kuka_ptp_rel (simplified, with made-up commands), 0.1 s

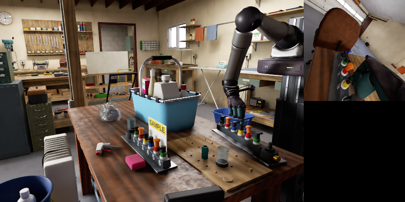R joints -6 80 -31 119 -63 -86 5, 373 16 103, 9 24 -97, 57 78 25, 0, tips 21 44 80, 17 46 124, 6 44 75, -10 40 66, -22 39 60. Torso joints 846. Base. Camera 1165 652 435, -44 -87 -22, -89 45 -3

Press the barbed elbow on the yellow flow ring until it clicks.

PTP_REL {A1 0.11, A2 0.42, A3 0.22, A4 -0.43, A5 0.19, A6 0.12, A7 -0.04}
SET_index({index_x -0.2, index_y 1.2, index_z 0.4})
